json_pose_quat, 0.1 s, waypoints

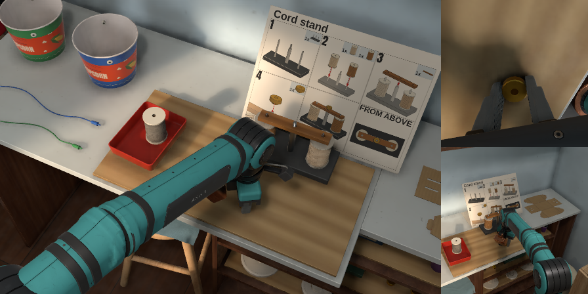R 588 46 23, 0 0 -100, -61 -79 0, 28. Camera 73 -390 1123, 42 43 -80, 72 -70 1
{"arm": {"position": [0.588, 0.046, 0.023], "rotation": [0.002, 0.947, -0.322, 0.000], "gripper": 0.028}}

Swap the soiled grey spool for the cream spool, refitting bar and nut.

{"arm": {"position": [0.609, 0.054, 0.083], "rotation": [0.002, 0.960, -0.280, 0.000], "gripper": 0.000}}
